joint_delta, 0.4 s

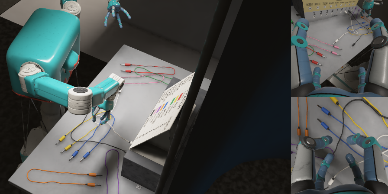R joints 104 53 -102 115 110 -92 18, 348 -250 149, -25 -41 -88, 49 73 -48, 41, tips 0 -27 123, 27 0 123, 0 27 123, -26 0 123. L joints 80 136 -92 133 -4 50 -118, 292 350 298, 42 -82 -39, -23 -51 83, 126, tips 0 73 123, 73 0 123, 0 -73 123, -73 0 123. Torso joints 464. Base. Camera 589 -1266 1513, -2 67 -74, 98 18 13

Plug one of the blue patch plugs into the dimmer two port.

R491470421454463464709501t500500500i500500500m500501500r501500500 L500500500500500500499500 B500500500
